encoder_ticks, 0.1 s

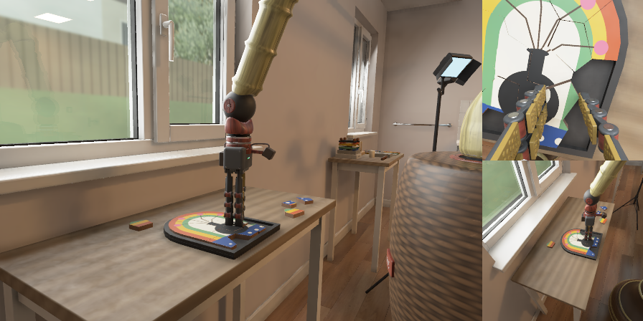R joints 21 28 38 89 0 25 -21, 539 -193 41, 0 0 -100, 1 -100 0, 43. Torso joints 314. Camera 296 576 289, 29 -95 -13, -96 -30 2
2285,2363,2479,3063,2045,2330,1804,43,314

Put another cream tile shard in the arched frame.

2285,2363,2479,3063,2046,2331,1803,58,314
